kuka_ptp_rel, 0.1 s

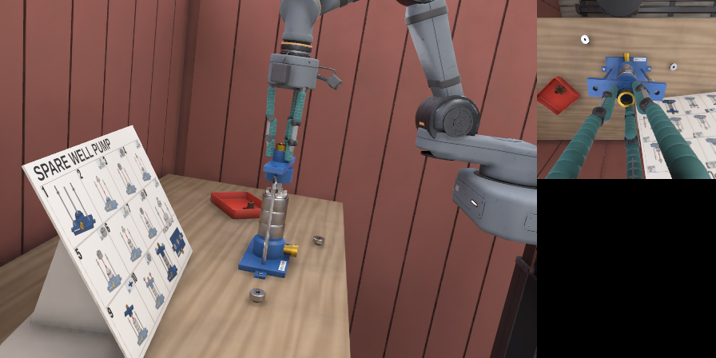R joints 4 -15 17 101 -20 73 -52, 551 54 247, 0 0 -100, -68 74 0, 34. Torso joints 801. Base. Camera 461 1018 410, 11 -97 -23, -98 -14 13

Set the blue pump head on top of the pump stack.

PTP_REL {A1 0.12, A2 -0.21, A3 0.10, A4 0.13, A5 0.09, A6 -0.27, A7 -0.82}
GRIP(20.3)
